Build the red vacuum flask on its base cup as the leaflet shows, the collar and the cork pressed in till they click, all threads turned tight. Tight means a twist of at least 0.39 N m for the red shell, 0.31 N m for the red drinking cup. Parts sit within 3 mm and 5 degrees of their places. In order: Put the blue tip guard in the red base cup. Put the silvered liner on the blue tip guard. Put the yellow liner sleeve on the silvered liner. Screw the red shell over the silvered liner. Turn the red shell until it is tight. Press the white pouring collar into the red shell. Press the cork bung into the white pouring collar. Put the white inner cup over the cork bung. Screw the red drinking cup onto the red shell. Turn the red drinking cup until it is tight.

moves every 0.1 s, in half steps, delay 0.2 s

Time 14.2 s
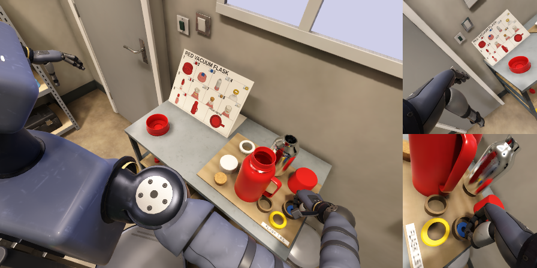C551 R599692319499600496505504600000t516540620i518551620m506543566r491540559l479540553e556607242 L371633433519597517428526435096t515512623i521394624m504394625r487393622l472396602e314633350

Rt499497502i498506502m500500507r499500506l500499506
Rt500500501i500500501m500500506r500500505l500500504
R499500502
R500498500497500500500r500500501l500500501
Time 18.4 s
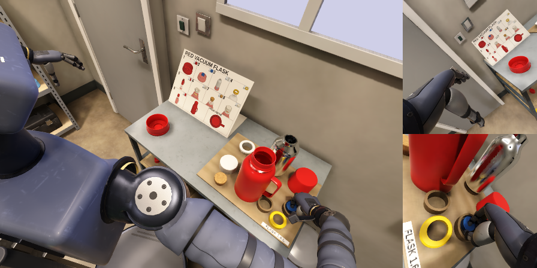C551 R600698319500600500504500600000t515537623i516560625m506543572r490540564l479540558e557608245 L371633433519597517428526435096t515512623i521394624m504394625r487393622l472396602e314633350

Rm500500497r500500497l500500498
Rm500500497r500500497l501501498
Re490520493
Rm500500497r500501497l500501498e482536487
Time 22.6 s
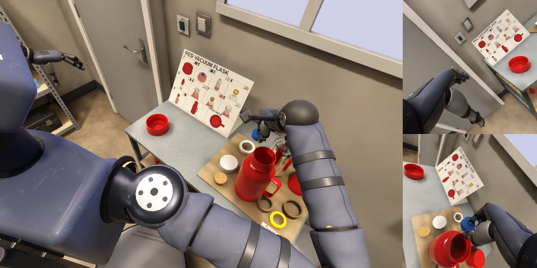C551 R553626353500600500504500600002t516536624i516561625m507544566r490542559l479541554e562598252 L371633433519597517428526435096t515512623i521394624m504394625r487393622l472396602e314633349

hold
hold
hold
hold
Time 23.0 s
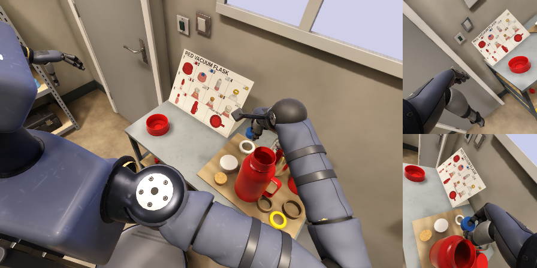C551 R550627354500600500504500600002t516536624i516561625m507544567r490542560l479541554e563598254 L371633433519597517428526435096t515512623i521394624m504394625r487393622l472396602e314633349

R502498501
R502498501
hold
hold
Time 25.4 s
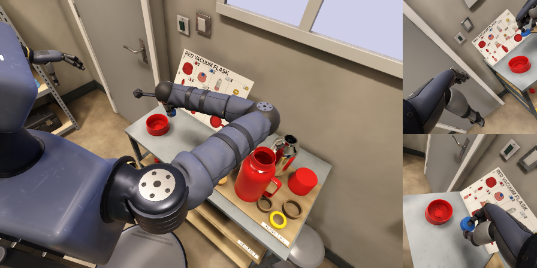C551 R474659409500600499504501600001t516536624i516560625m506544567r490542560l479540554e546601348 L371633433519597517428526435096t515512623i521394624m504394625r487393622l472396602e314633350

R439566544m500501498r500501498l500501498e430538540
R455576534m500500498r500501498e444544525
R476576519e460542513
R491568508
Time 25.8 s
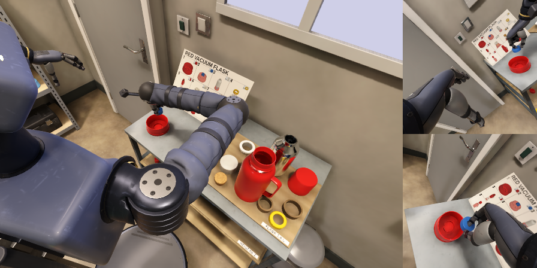C551 R458670420500600499504501600001t516537624i516560625m506545565r490543557l478541552e529608359 L371633433519597517428526435096t515512623i521394624m504394625r487393622l472396602e314633350

R500552503 L501498498
R501538498t500505498i500494498
R501520498t500502499i500497499m500500501r500500501l501500501
Rm500500502r500499502l501499502
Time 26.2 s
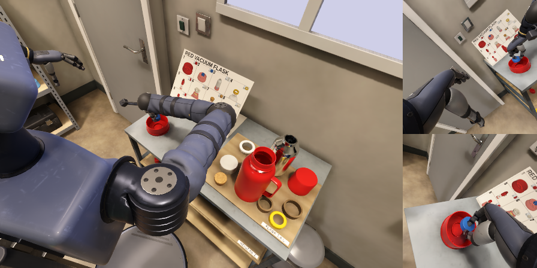C551 R455685423500600500504500600001t516537624i516560625m507545563r490543556l478542551e523617360 L371633433519597517428526435096t515512623i521394624m504394625r487393622l472396602e314633350

Rm500500503r500499503
Rm500499503l500499502
hold
R502500501
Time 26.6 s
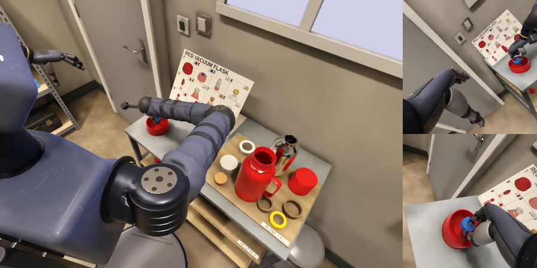C551 R454687423500600500504500600002t516536624i516560625m507544565r490542558l479541553e523618360 L371633433519597517428526435096t515512623i521394624m504394625r487393622l472396602e314633350

R502506501
R504516501
R504522501
R503524500
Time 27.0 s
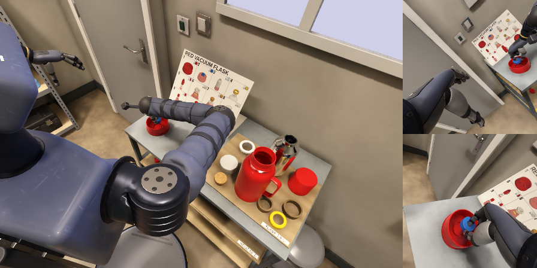C551 R455689423500600500504500600001t516536624i516560625m507543567r490542560l478540554e523619360 L371633433519597517428526435096t515512623i521394624m504394625r487393622l472396602e314633350

R498526499
R500526500
R501526498
R501524498e492508501
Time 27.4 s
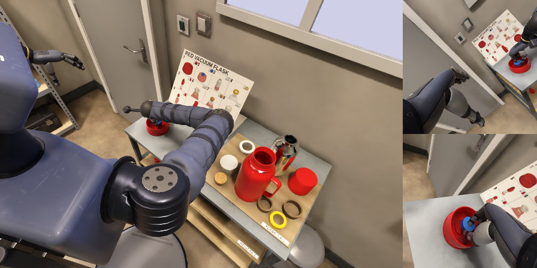C551 R455693423500600500504500600001t516536624i516560625m507543567r490542560l478540554e522621360 L371633433519597517428526435096t515512623i521394624m504394625r487393622l472396602e314633350

R500520500
R500516500
R500512500
hold
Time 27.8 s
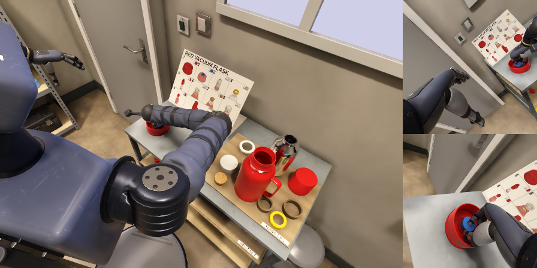C551 R455699423500600500504500600001t516535624i516560625m507543567r490542560l478540554e521624359 L371633433519597517428526435096t515512623i521394624m504394625r487393622l472396602e314633350

R503504500
Rt500505499
Rt500506499i500497499
R502502501t500503500i500499500
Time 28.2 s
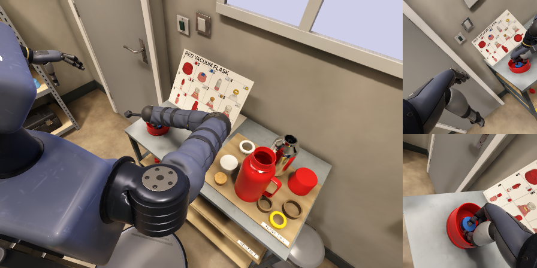C551 R455699423500600500504500600001t516535624i516559625m507543567r490542560l478540554e520624359 L371633433519597517428526435096t515512623i521394624m504394625r487393622l472396602e314633350

R500496503t500499500i500499500
Rt500498500i500501500
R500496500t500498500i500502500
hold
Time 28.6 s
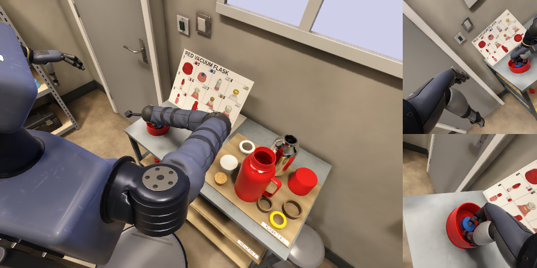C551 R455699423500600500504500600003t515534624i516560625m507543567r490542560l478540554e520624359 L371633433519597517428526435096t515512623i521394624m504394625r487393622l472396602e314633350

Ri500501500
R500498497
R500494497
R500490500
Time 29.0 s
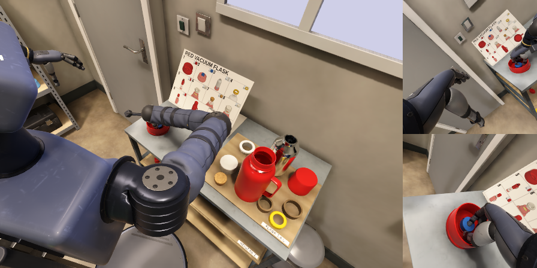C551 R455699423500600500504500600004t515533624i516562625m507544567r490542560l478540554e521624359 L371633433519597517428526435096t515512623i521394624m504394625r487393622l472396602e314633350

R500486500t500498500m500500502r500500502l500500502
R500480500t500497500i500501500l500499504
R500470500m500500502r500500502
R500458500m500500502r500500502l501499503
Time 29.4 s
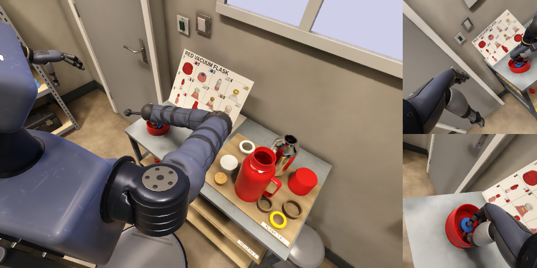C551 R455696423500600500504500600006t515532624i516562625m507543568r490542561l478540555e521623359 L371633433519597517428526435096t515512623i521394624m504394625r487393622l472396602e314633350

R502448501i499501500m500500502r500500502e511468506
R502446501m500500502r500500502e507466508
R499450502m500500502l500500501e505470506
R499460502m500500502r500499501
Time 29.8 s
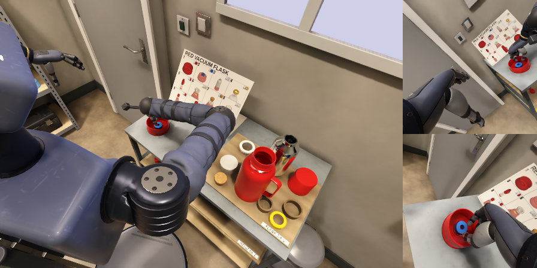C551 R455685423500600500504500600008t515530624i515564625m507543571r490542564l479539559e523617360 L371633433519597517428526435096t515512623i521394624m504394625r487393622l472396602e314633350

R502470501m499500502r500499501
R500482500m499500502r500499501
R500492500r500499501
R500498500
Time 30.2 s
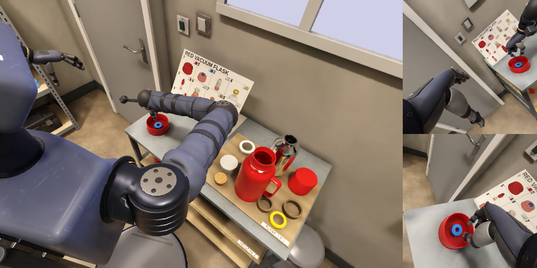C551 R455679423500600500504500600008t515530624i515564625m506543573r490541565l478539560e524613361 L371633433519597517428526435096t515512623i521394624m504394625r487393622l472396602e314633350

hold
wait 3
R500500497
hold
hold
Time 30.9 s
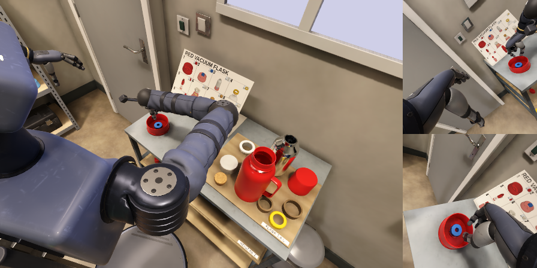C551 R455678423500600500504500600008t515530624i515564625m506543574r490540566l479539560e524613361 L371633433519597517428526435096t515512623i521394624m504394625r487393622l472396602e314633350

hold
Rt500498500i500502500m500501501
Rt499490502i500512502m500501512
Rt499475502i503526502m499513534
Rt500465499i507534499m499543546
Rt501469497i506525498m499557535
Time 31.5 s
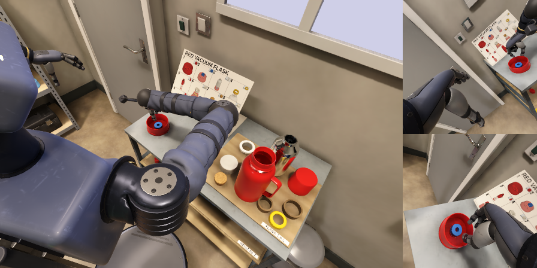C551 R455679423500600500504500600019t515524626i515573627m506543583r490540566l479539560e524613361 L371633433519597517428526435096t515512623i521394624m504394625r487393622l472396602e314633350

Ri505515497m501543514
R500500500m502524501
hold
Ri501501500
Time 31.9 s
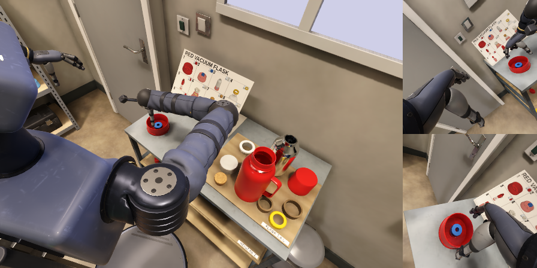C551 R455679423500600500504500600096t515488623i523605625m506602625r490540566l479539560e524613361 L371633433519597517428526435096t515512623i521394624m504394625r487393622l472396602e314633350

R504488498t500508501i501489501m500489500
R508466496t500511501m500487500
R531452488t500513501i500488500m500487500
R563454472t500506501i499500500m500499500e563466470
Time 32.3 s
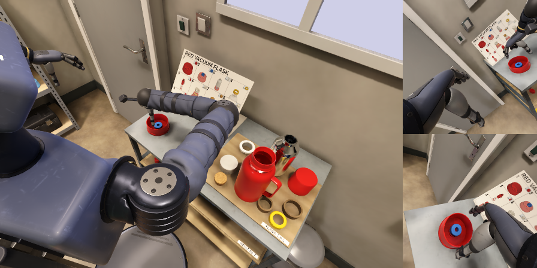C551 R456675423500600500504500600085t515495624i524596626m506596625r490540566l479539560e526612360 L371633433519597517428526435096t515512623i521394624m504394625r487393622l472396602e314633350

R589462462500498500500t500502500i500498500m500497500e580466453
R600470460500496500500t500502500e587476438
R603476460t500507500i500495500m500495500r500500498l500501498e583480430
R600478460498496499500t499500500i500501500m500499500r500500501l501500500e576480425
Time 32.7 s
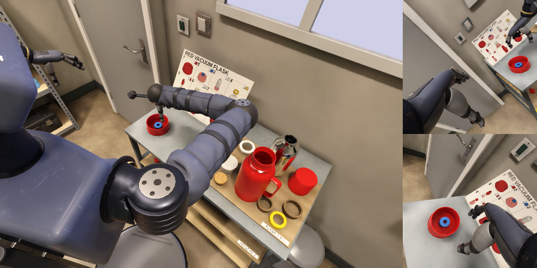C551 R472667416500600501503499600074t516502625i524592626m506591625r490540566l479539560e542605351 L371633433519597517428526435096t515512623i521394624m504394625r487393622l472396602e314633350

R598478459t500504500i500498500m500498500r500500499l501500500e570478420
R598476459500498500500t500498500i500500499m500501501r500500501l500500501e565478414
R600476457499498502500i500499500e560478407
R601476458499496502500i500501500m500501500e553478402
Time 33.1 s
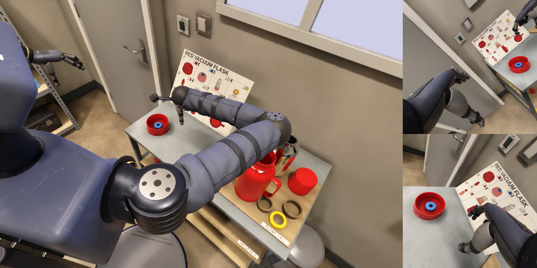C551 R494662408500600501501499600069t515506625i524590625m506589625r490540565l479539559e557601333 L371633433519597517428526435096t515512623i521394624m504394625r487393622l472396602e314633349

R600476460
R600476460498498499500
R600476460498498499500
R600476460500496500500
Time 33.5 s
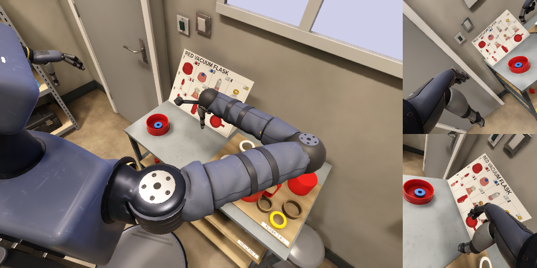C551 R513658400499600500499500600072t515504625i524590625m507590625r490540566l478539560e566598317 L371633433519597517428526435096t515512623i521394624m504394625r487393622l472396602e314633350

R600476460
R601478458500498500500
R600478460500496500500
R600476460
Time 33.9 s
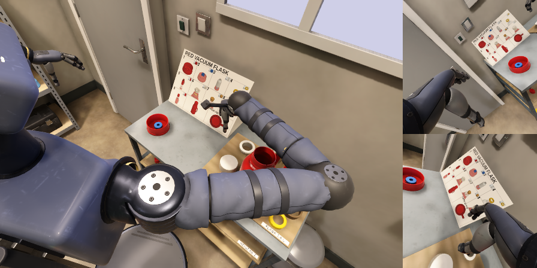C551 R537652390500600500497500600072t515504625i524590625m507590625r490540566l478539560e571596292 L371633433519597517428526435096t515512623i521394624m504394625r487393622l472396602e314633350

R600476460498498499500
R600476460498498499500
R601478458500496500500
R601478458500496500500
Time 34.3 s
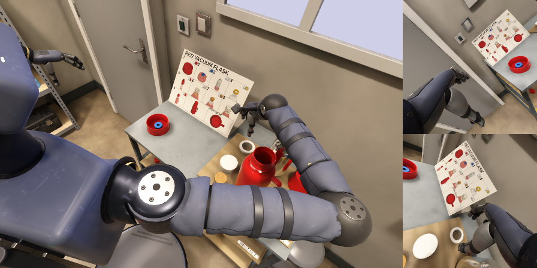C551 R559647382500600500495500600072t515504625i524590625m506590625r490540566l478539560e570596278 L371633433519597517428526435096t515512623i521394624m504394625r487393622l472396602e314633350

R597478460
R593478462498498499500
R582482467
R570488470500498500500
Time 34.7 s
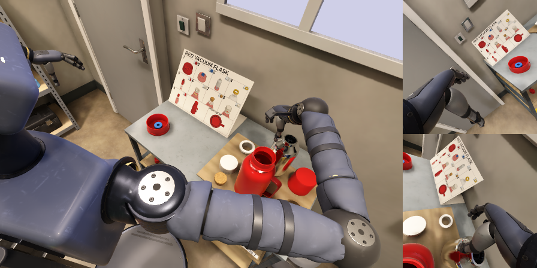C551 R578643374500600500493500600072t515504625i524590625m507590625r490540566l478539560e569596272 L371633433519597517428526435096t515512623i521394624m504394625r487393622l472396602e314633350

R552500477
R534512488
R516516495
hold
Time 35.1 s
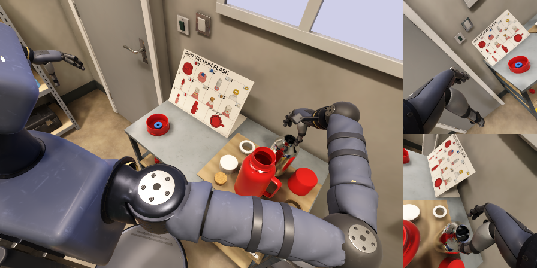C551 R592642368499600500492500600072t515504625i524590625m506590625r490540566l478539560e569596270 L371633433519597517428526435096t515512623i521394624m504394625r487393622l472396602e314633350

hold
R500500500
hold
R498508499500498500500t500502500i500495500m500495500
R497520498
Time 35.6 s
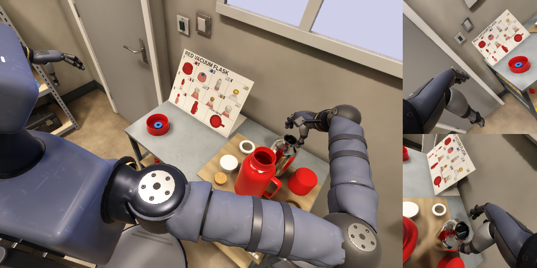C551 R593643368500600500492500600072t515504625i524590625m507590625r490540566l478539560e569596271 L371633433519597517428526435096t515512623i521394624m504394625r487393622l472396602e314633350

R497528498t500503500i500495500m500495500
R498526499i500495500m500495500
R498518499t500502500i500495500m500495500
Rt500503500i500495500m500495500
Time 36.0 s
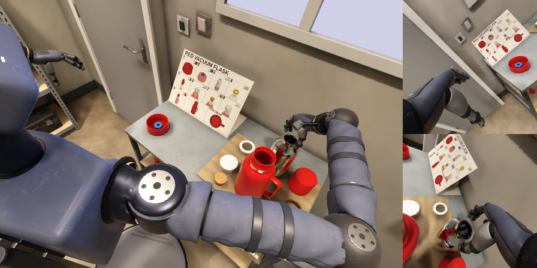C551 R592647368500600500491500600064t515506625i524585625m506584625r490540566l478539560e569596270 L371633433519597517428526435096t515512623i521394624m504394625r487393622l472396602e314633350

Ri500495500m500495500
Rt500503500i500495500m500495500
Rt500503500i500495500m500495500
Rt500503500i500495500m500495500
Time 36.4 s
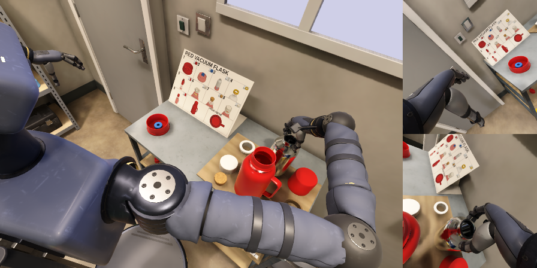C551 R592649368500600500491500600055t515508625i524579625m506579625r490540566l478539560e569596270 L371633433519597517428526435096t515512623i521394624m504394625r487393622l472396602e314633350

Rt500504500i500495500m500495500
Rt500500499i500501500m500499500
Rt500510499i499496499m500496498r500500499l501500499
Rt501522497i499490498m500491497r500500497l501500497
Rt502529494i499485497m499486495
Rr500500497l501500497
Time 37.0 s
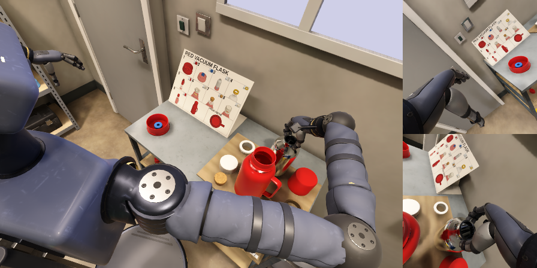C551 R592649368500600500491500600045t515513624i523574625m507573625r490540565l479539558e569596270 L371633433519597517428526435096t515512623i521394624m504394625r487393622l472396602e314633350

Rt502529494i498483496m499484495r500500497
R500488500r500500497l500500498
R500470500r500500497l500500498
R496444502
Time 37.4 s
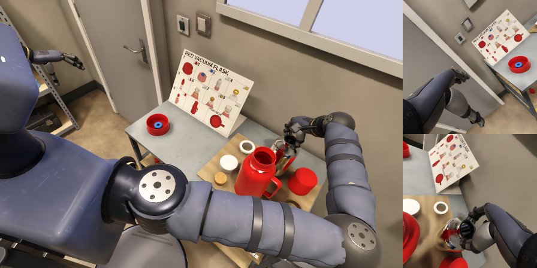C551 R592648367500600500491500600044t515514624i524573625m506572625r490540561l479539555e569596270 L371633433519597517428526435096t515512623i521394624m504394625r487393622l472396602e314633350

R489420504r500501497l500501498
R468424513
R434446528
R410472540t502530493r499501499l500501499
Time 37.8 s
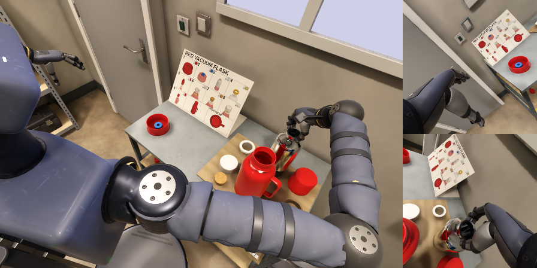C551 R591636368500600500491500600044t515513624i523573625m506572625r491540558l479540553e569596270 L371633433519597517428526435096t515512623i521394624m504394625r487393622l472396602e314633350

R401486546
R398492546
R398494543r500502499l500501499
R398494543
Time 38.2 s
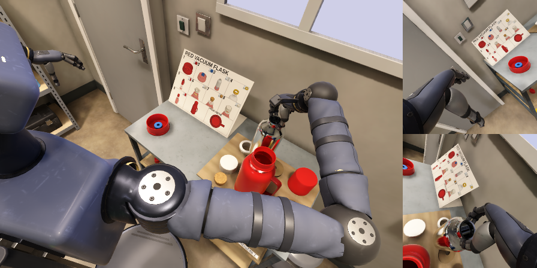C551 R569631378500600500491500600044t515514624i523573625m506572625r490541557l478541552e570595276 L371633433519597517428526435096t515512623i521394624m504394625r487393622l472396602e314633350

R399494544
R399494544
R399492544e500490567 Le500500500
R399492544
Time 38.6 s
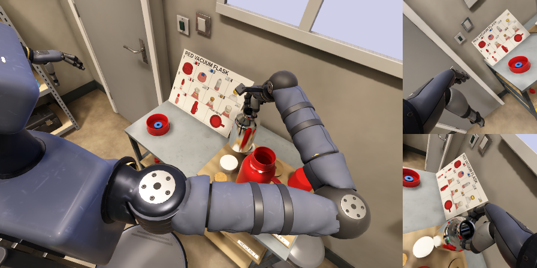C551 R547631387500600500491500600044t515514624i523573625m506572625r490543556l478542551e571595287 L371633433519597517428526435096t515512623i521394624m504394625r487393622l472396602e314633350

R399492544
R399496542
R399494542
R399494544e475490594
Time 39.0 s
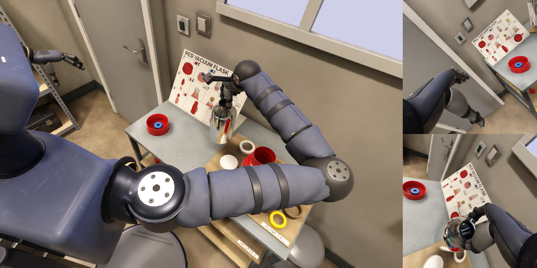C551 R526630397500600500491500600044t515514624i523573625m506572625r490543556l478542551e569594304 L371633433519597517428526435096t515512623i521394624m504394625r487393622l472396602e314633350

R399494544e468482593
R399494544
R400492543
R399492544
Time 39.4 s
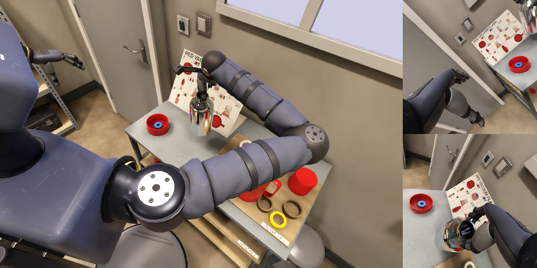C551 R504629406500600500491500600044t515514624i523573625m506572625r490543556l478542551e563591324 L371633433519597517428526435096t515512623i521394624m504394625r487393622l472396602e314633350

R400494543
R400494543
R400494543e431486576
R404494541e430484567
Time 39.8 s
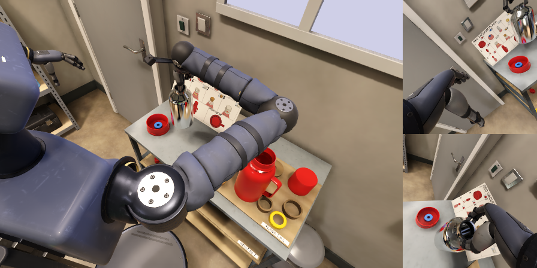C551 R483628416500600500491500600044t515514624i523573625m506572625r490543556l478542551e550590343 L371633433519597517428526435096t515512623i521394624m504394625r487393622l472396602e314633350

R412494537e427488560
R423498532e432496551
R434508528e439500542
R449520522
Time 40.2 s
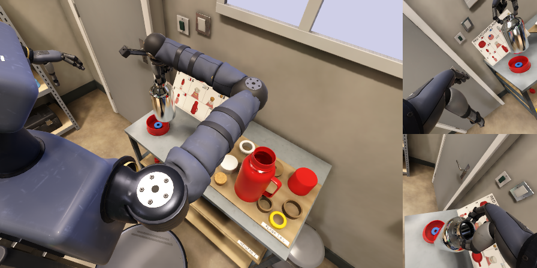C551 R465628424500600499491501600044t515514624i523573625m506572625r490543556l478542551e538587354 L371633433519597517428526435096t515512623i521394624m504394625r487393622l472396602e314633350

R466532512
R482534507
R493530502
R500520500
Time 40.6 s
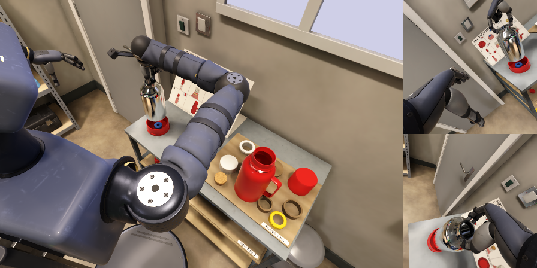C551 R455634428500600500491500600044t515513624i523573625m506572625r490543556l478542551e527590361 L371633433519597517428526435096t515512623i521394624m504394625r487393622l472396602e314633350

hold
hold
Rt501530493m500485495
hold
